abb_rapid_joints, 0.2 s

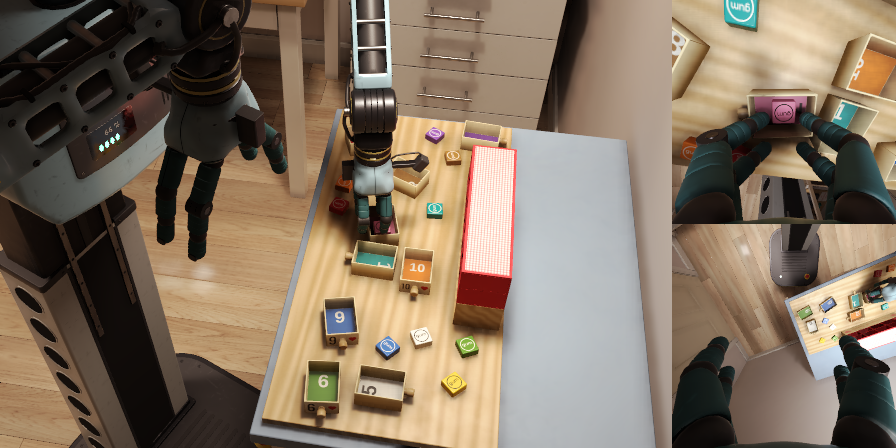R joints 131 38 -92 113 129 -98 -13, 336 -93 1312, 0 0 -100, 0 100 0, 112, tips 19 -66 131, 19 66 131, -19 66 131, -19 -66 131. L joints 64 84 -118 124 -130 45 3, 270 324 855, 6 -7 -100, 60 -80 9, 30, tips 19 24 131, 19 -23 131, -19 -22 130, -19 22 130. Torso joints 832. Base. Camera 718 -492 1873, -36 56 -74, 85 53 -1
T_ROB_R: MoveAbsJ [131.1,37.5,-92.3,112.9,129.2,-98.0,-12.5], vmax, fine, tool0;
T_ROB_R: g_MoveTo 111.7;
T_ROB_R: Set_thumb [18.6,-65.8,131.2];
T_ROB_R: Set_index [18.6,65.7,131.2];
T_ROB_R: Set_middle [-18.6,65.7,131.2];
T_ROB_R: Set_ring [-18.6,-65.7,131.2];
T_ROB_L: MoveAbsJ [64.4,84.2,-118.3,123.8,-130.2,44.8,2.6], vmax, fine, tool0;
T_ROB_L: g_MoveTo 30.3;
T_ROB_L: Set_thumb [18.6,23.6,131.4];
T_ROB_L: Set_index [18.6,-22.9,131.0];
T_ROB_L: Set_middle [-18.6,-21.8,130.4];
T_ROB_L: Set_ring [-18.6,22.0,130.4];
Set_torso [831.6];
Set_base [0.0,0.0,0.0];

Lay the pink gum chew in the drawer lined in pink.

T_ROB_L: MoveAbsJ [65.5,87.0,-117.3,125.7,-128.2,46.7,0.9], vmax, fine, tool0;
T_ROB_L: g_MoveTo 31.3;
T_ROB_L: Set_thumb [18.6,24.5,130.9];
T_ROB_L: Set_index [18.6,-25.3,131.1];
T_ROB_L: Set_middle [-18.6,-24.2,130.4];
T_ROB_L: Set_ring [-18.6,24.3,130.4];
Set_base [0.1,-0.1,0.0];
